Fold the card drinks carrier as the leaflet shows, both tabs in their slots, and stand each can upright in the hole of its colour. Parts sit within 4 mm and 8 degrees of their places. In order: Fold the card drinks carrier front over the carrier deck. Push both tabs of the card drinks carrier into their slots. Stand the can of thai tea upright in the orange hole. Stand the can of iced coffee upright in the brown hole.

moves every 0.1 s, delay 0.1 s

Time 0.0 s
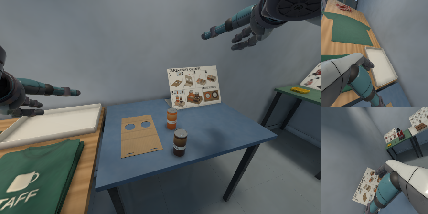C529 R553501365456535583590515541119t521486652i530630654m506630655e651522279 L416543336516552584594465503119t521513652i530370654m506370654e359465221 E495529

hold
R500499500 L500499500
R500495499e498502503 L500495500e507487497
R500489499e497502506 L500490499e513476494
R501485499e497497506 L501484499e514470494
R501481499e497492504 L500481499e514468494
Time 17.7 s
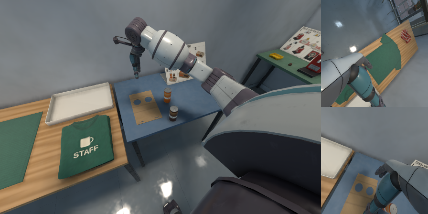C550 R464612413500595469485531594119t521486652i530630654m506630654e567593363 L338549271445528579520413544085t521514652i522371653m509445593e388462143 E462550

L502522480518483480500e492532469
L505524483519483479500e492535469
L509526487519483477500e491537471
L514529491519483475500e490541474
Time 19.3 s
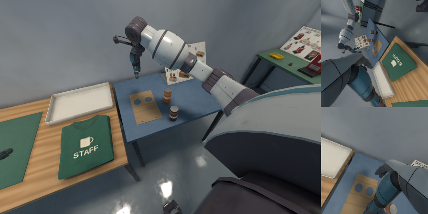C550 R464612413500595469485531594119t521486652i530630654m506630654e567593363 L373591272449571550423489437085t521514652i522371653m509445593e367533120 E462550

L518519521498485473500
L516517521496484475500e486541525
L515515521495484476500e488538527
L514515521494484477500
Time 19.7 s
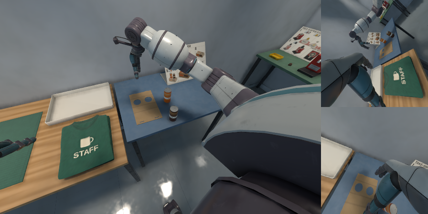C550 R464612413500595469485531594119t521486652i530630654m506630654e567593363 L382599281471588538440514421085t521514652i522371653m509445593e361552129 E462550

L515515521494484478500
L516513522494484478500
L516512524494483479500
L517510525494484480500
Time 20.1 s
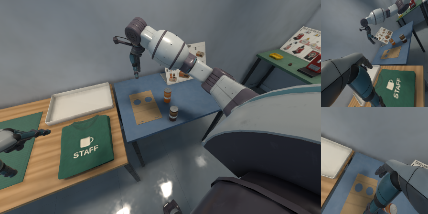C550 R464612413500595469485531594119t521486652i530630654m506630654e567593363 L389605289494596526466522409085t521514652i522371653m509445593e357568141 E462550

L517509525494484480500e497529531
L517508525494484481500e498526530
L518507524494484482500e499526531
L518506524494485482500e501527531
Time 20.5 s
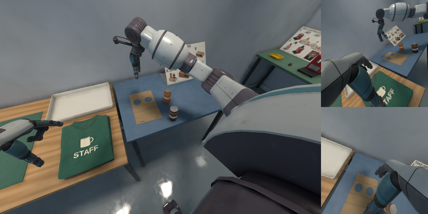C550 R464612414500595469485531594119t521486652i530630654m506630654e567593363 L397609299517597518494519402085t521514652i522371653m509445593e356581155 E462550

L518505525494486483500e502526531
L517502525495486484500e503523531
L517504524494486485500e504522530
L517503523494486486500e504520529
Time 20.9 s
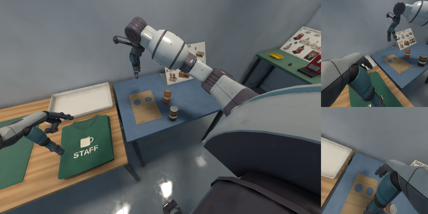C550 R464612414500595469485531594119t521486652i530630654m506630654e567592363 L406611309538591515518509402085t521514652i522371653m509445593e356591168 E462550

L516501523495487487500e505518528
L516502521495488488500e505517526
L515501520495488489500e505516525
L514499519496489489500e505514524
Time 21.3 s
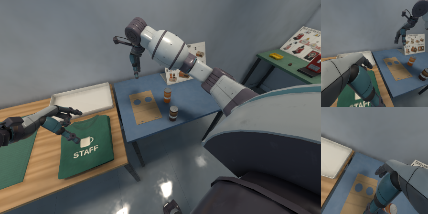C550 R464612413500595469485531594119t521486652i530630654m506630654e567593363 L413612318552584516537495407085t521514652i522371653m509445593e358599180 E462550

L513500518496490490500e506513522
L513501516496491491500e506512521
L512499515497491492500e506509519
L510501513497492493500
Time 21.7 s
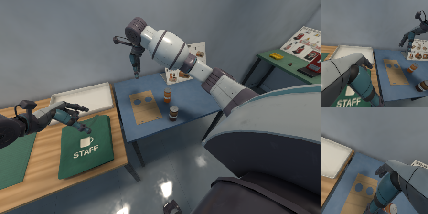C550 R464612413500595469485531594119t521486652i530630654m506630654e567593363 L419611326562576519548483414085t521514652i522371653m509445593e361604189 E462550

L509500512497493494500
L508499511497494495500
L507499509498495495500
L506499507498495496500
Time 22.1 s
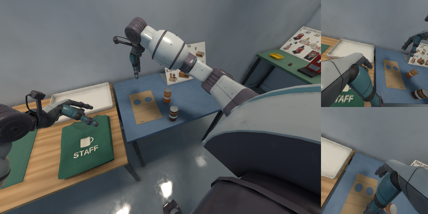C550 R464612413500595469485531594119t521486652i530630654m506630654e567593363 L423611331566571523555474421085t521514652i522371653m509445593e363608196 E462550

L505500506498496497500
L504500504499498498500
L502500503500499499500
Le498498501
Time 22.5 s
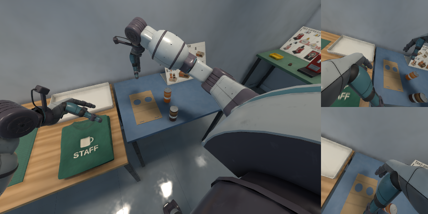C550 R464612413500595469485531594119t521486652i530630654m506630654e567593363 L426611334569569525558469424085t521514652i522371653m509445593e365610199 E462550

hold
hold
hold
hold
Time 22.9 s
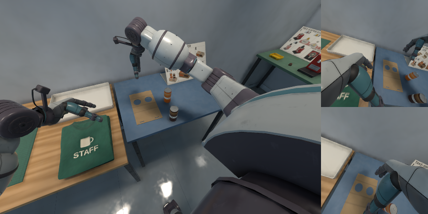C550 R464612413500595469485531594119t521486652i530630654m506630654e567593363 L426611334569568525558469425085t521514652i522371653m509445593e364609199 E462550

R498504502t500502501i500498501m500497500 L502504503t500497501i499510502
R494508505t500506501i500494501m500494500 L504509508t500495501i500512502
R489515510t500509501i500491501m500491500 L508517516
R484520515t500510501i500490500m500489500 L512524523t500496501i500507501
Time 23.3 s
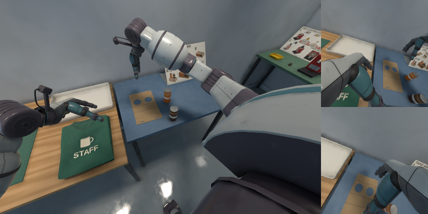C550 R463613414500595469485531594118t522489653i530627654m506628654e566593363 L427612336569568525558469424079t522511653i521379654m509445593e365610201 E462550

R478528519t500510500i500490500m500489500 L515532529t500495500i500506500
R474533522t500511500i500490500m500489500 L517535534500499500500t500494500
R472536523t500511500i500490500m500489500 L519537536i500504500
R472536523t500511500i500489500m500489500 L519538536t500495500i500505500
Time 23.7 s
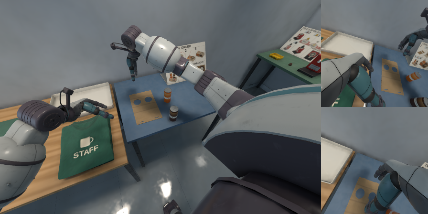C550 R455623421500595468485532594091t522502653i530613655m506614654e557596363 L433624346569568524558469425068t522505653i522388655m509445593e371617209 E462550

R472536524t500511500i500489500m500489500 L519539535t500495500i500505500e523516525
R472535524t500510500i500489500m500489500 L519539535t500494500i500504500e523514525
R474536522t500510500i500489500m500489500 L519538535501499500500t500495500i500505500e524514525
R477538519t500509500i500489500m500489500 L519540533t500495500i500505500e525515524
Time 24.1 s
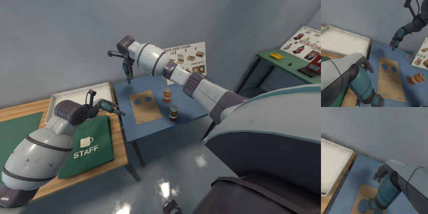C550 R443638431500595467485532593064t522515653i530600655m506600654e543598362 L440640361569568524558469425059t522498653i522393655m509445593e381623221 E462550

R482538514t500509500i500489500m500489500 L517539528t500495500i500505500e524514519
R487535509t500509500i500495500m500495500 L515538523t500495500i500505500e522513515
R493531503t500503500i500496500m500495500 L511534515t500495500i500505500e518511508
R498526500t500502499i500496499m500498499 L508530508t500495500i500505500e514510503
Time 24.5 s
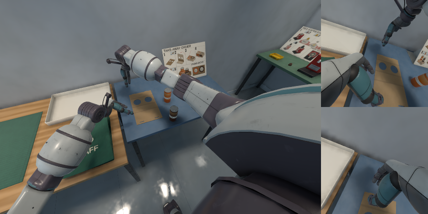C550 R436653437500595468485532594041t522526653i530587655m506588655e532599360 L448656373569568524558469424050t522492653i522399655m509445593e390629229 E462550

R499518499t499500500i500498500m500499500 L504520503t500495500i500505500e509507499
R500511499t500503500m500499500 L503512501500499500500t500495500i500505500e505505499
R500506499t500504500i500498500m500499500 L501506500t500495500i500505500
Rt500501500i500501500m500499500 Lt499495500i500505500
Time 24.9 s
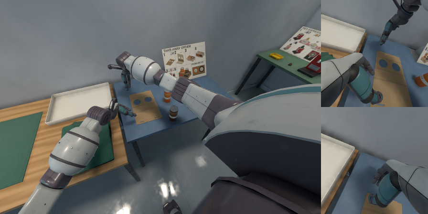C550 R435661438500595468485531594037t521528653i530585655m506586654e530602359 L450665375569568525558469425041t522487653i522405655m509445593e394632231 E462550

Rt500501500i500501500 Lt499495500i500505500
Lt500495500i501505500
Lt500496500i500505500
Lt500496500i500505500
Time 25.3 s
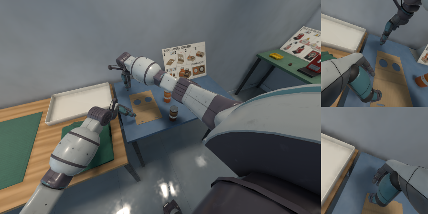C550 R435662437500595469485531594034t522530653i530585655m506585654e531602358 L451666375569568525558469425032t521481653i522411655m509446593e394632230 E462550

Lt500495500i500505500
Lt500495500i501505500
Lt500495500i501505500
Lt500495500i501505500
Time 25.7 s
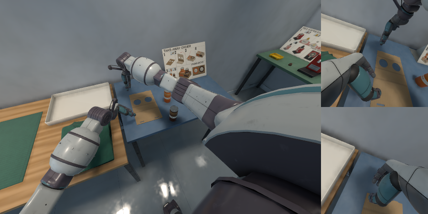C550 R435662437500595469485531594034t522530653i530585655m506585654e531602358 L451666375569568525558469425023t521475653i523417655m509446593e394632230 E462550

Lt500495500i500505500
Lt500495500i500505500
Lt500495500i500505500
Lt500495500i501505500
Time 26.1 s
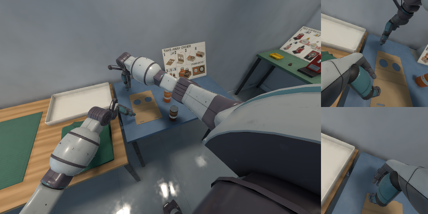C550 R435662437500595469485531594034t522530653i530585655m506585654e531602358 L451666375569568525558469425016t521470653i523422655m509446593e394632230 E462550

Lt500495500i501505500
Lt500495500i501505500
Lt500495500i501505500
Lt500495500i500505500
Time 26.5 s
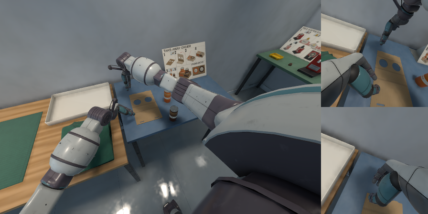C550 R435662437500595469485531594034t522530653i530585655m506585654e531602358 L451666375569568525558469425007t522464653i524428655m509446593e394632230 E462550

Lt500495500i500505500
Lt500495500i500504500
Lt500495500
L501500500t499494500
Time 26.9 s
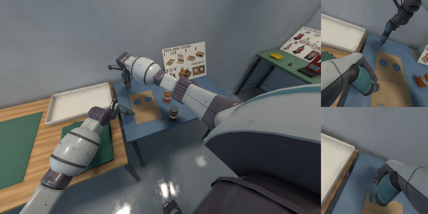C550 R435662437500595469485531594034t522530653i530585655m506585654e531602358 L451666375569568525558469425000t522458653i525434655m509446593e394632230 E462550

R501501500 L501501500t499494500
R501502499 L502503500t500494500
R502504499 L503504501t500498499i500502499
R503506498 L505505501t501496498i501505498m500500499
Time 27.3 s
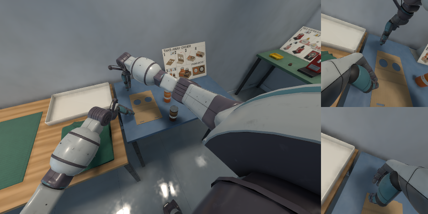C550 R435662437500595469485531594034t522530653i530585655m506585654e531602358 L451666375569568525558469425000t521452654i525435655m509446593e395632230 E462550

R505507498500501500500 L504505500i501505499m500500497
R505508498 L504506499m500501496
R505509498 L504505500t500496499m500500496
R504510497 L504505500m500500496
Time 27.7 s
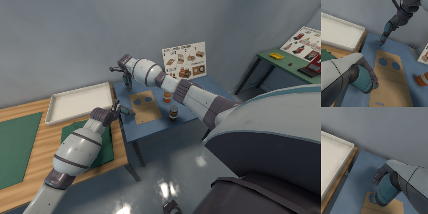C550 R437665436499595469486531594034t522530653i530585655m506585654e533604358 L453668375569568525558469425000t521452653i525435655m509446591e396633230 E462550

R505510497500501500500 L503505500m500500497
R505509497 L503505500500501500500m500500498
R504508498 L504505500
R503507498 L504505501i500503499m500500499
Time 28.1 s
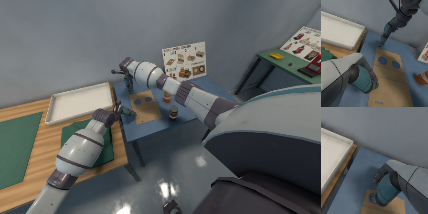C550 R439669435499595469487531594034t522530653i530585655m506585654e535606357 L454670375569568525558469425000t521452653i525436655m509446586e397634230 E462550

R502506499 L504505501t500497499
R502505499 L504504500
R501503500 L504504500i501503499
R500503500 L504505500
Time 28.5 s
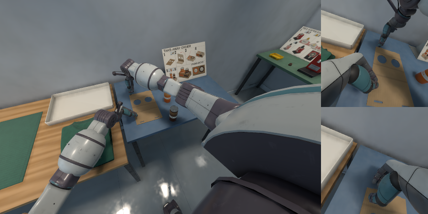C550 R440671435499595469487531594034t522530653i530585655m506585654e536607356 L456672375569568524558469424000t521452653i525436655m509446586e399635231 E462550

R500503500 L504505500
R500503500 L504505500
R500503500 L504505500
L503506500
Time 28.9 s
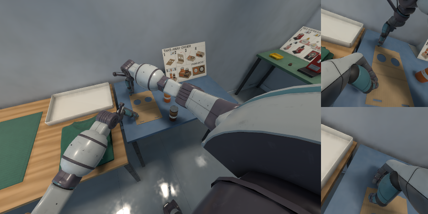C550 R440673435499595469487531594034t522530653i530585655m506585654e536608356 L458674375569568524558469424000t521452653i526435655m509446586e400636231 E462550

R500503499 L503508500
L502509500
R500502500 L501512500i500502499
Re501497502 L500512500e500500500
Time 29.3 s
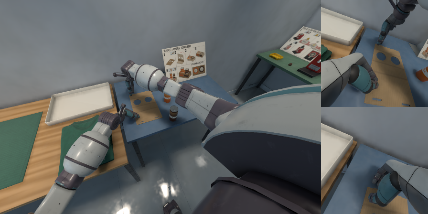C550 R440674435499595469487531594034t522530653i530585655m506585654e536608355 L459677375569568524557469424000t521452653i526435655m509446586e402637231 E462550

R500502500 L500514499t500497499
L501514499
Li500498501
hold
